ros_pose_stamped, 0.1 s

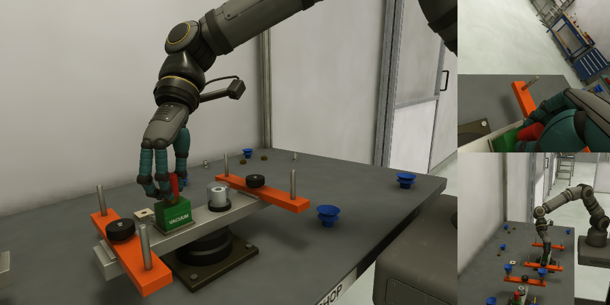R 368 359 121, 0 0 -100, -47 88 0, 17, tips 13 24 105, 18 53 106, 3 54 105. Base. Camera 58 506 247, 76 -61 -23, -63 -77 -6
pose: {position: {x: 0.3678, y: 0.3593, z: 0.1215}, orientation: {x: -0.242, y: 0.970, z: -0.001, w: 0.001}}
gripper: {position: 0.0169}
thumb: {thumb_x: 0.0129, thumb_y: 0.0243, thumb_z: 0.1047}
index: {index_x: 0.0181, index_y: 0.0534, index_z: 0.1058}
middle: {middle_x: 0.0030, middle_y: 0.0541, middle_z: 0.1049}
base: {forward: 0.0000, left: 0.0000, turn_left: 0.000}

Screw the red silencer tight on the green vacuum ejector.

pose: {position: {x: 0.3676, y: 0.3593, z: 0.1208}, orientation: {x: -0.213, y: 0.977, z: -0.001, w: 0.001}}
gripper: {position: 0.0016}
thumb: {thumb_x: 0.0129, thumb_y: 0.0303, thumb_z: 0.1027}
index: {index_x: 0.0171, index_y: 0.0494, index_z: 0.1038}
middle: {middle_x: 0.0030, middle_y: 0.0541, middle_z: 0.1039}
